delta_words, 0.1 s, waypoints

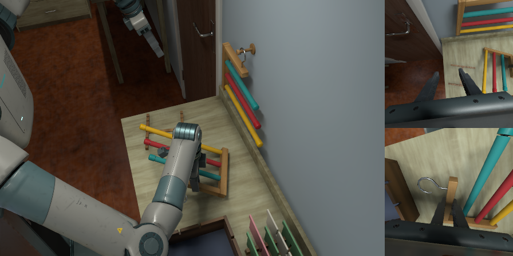R -42 960 609, 5 100 -1, 10 1 99, 19. L -167 670 1012, 32 94 12, 34 1 -94, 60. Base. Camera 1029, -4 74 67, 100 6 0

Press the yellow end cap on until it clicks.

R right 17 down 11 near 3 ccw 8 tipright 8 close 19 L down 1 near 1 B500500500
